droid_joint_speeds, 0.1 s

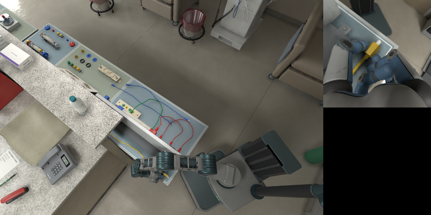R joints 43 -16 59 87 -20 74 -31, 439 -185 786, -54 38 -75, 82 45 -36, 16, tips 0 -39 160, -17 0 125, 0 -4 144, 23 0 95. Torso joints 579. Base. Camera 457 -79 2247, -16 -38 -91, -90 43 -3

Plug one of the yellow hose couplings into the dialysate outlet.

[0.00, 0.00, 0.00, 0.00, 0.00, 0.00, 0.00, 1.00, 0.000, 0.038, 0.008, 0.000, 0.000, 0.000, 0.000, -0.018, -0.013, 0.000, 0.000, 0.000, 0.000, 0.000, 0.000, 0.00]
